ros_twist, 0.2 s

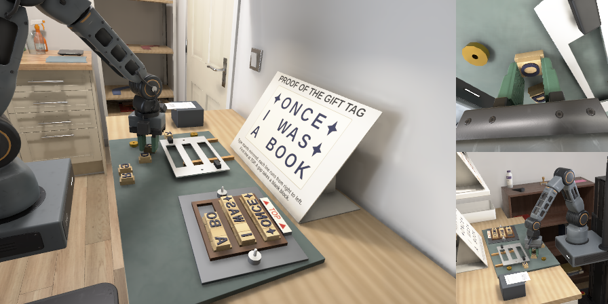R 404 139 38, 0 0 -100, 90 -43 0, 27. Base. Camera 303 -653 421, 38 81 -45, 92 -39 8

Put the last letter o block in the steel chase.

twist: {linear: {x: 0.000, y: 0.002, z: 0.038}, angular: {x: 0.00, y: 0.00, z: 0.00}}
gripper: {position: 0.018}
cmd_vel: {linear: {x: 0.000, y: 0.000}, angular: {z: 0.00}}
